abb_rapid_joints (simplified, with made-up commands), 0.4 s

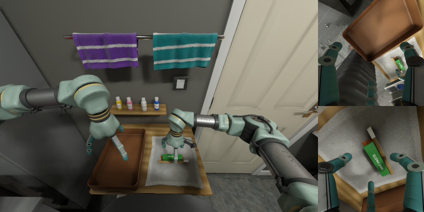R joints 79 26 -90 107 -135 107 108, 454 -81 55, 0 0 -100, -49 87 0, 100, tips 0 -58 147, 50 29 146, -50 29 146. L joints 104 46 -87 129 -113 115 37, 374 187 225, 1 0 -100, 99 -15 1, 142, tips 0 81 147, 70 -40 147, -70 -40 147. Torso joints 397. Base. Head 0 35. Camera 115 1 599, 82 0 -58, 0 -100 0
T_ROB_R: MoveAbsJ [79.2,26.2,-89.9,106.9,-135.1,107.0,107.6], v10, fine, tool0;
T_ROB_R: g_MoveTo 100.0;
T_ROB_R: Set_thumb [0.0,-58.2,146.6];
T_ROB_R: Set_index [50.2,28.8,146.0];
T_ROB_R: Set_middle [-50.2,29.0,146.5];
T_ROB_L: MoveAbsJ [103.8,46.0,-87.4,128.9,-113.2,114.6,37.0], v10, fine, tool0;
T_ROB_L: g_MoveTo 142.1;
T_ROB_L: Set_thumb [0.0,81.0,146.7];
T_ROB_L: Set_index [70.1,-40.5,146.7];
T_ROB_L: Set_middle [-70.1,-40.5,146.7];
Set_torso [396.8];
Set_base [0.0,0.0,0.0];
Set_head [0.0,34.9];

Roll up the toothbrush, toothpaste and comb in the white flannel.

T_ROB_R: MoveAbsJ [79.2,28.6,-89.8,110.8,-135.3,107.5,108.8], v40, fine, tool0;
T_ROB_R: g_MoveTo 66.8;
T_ROB_R: Set_thumb [0.0,-45.3,146.7];
T_ROB_R: Set_index [32.5,18.6,146.3];
T_ROB_R: Set_middle [-32.7,18.8,146.5];
T_ROB_L: MoveAbsJ [101.6,44.0,-86.3,130.2,-114.4,114.5,46.7], v30, fine, tool0;
T_ROB_L: g_MoveTo 111.4;
T_ROB_L: Set_thumb [0.0,65.6,146.9];
T_ROB_L: Set_index [52.7,-29.8,147.0];
T_ROB_L: Set_middle [-52.7,-29.7,147.0];
Set_head [-0.1,34.9];
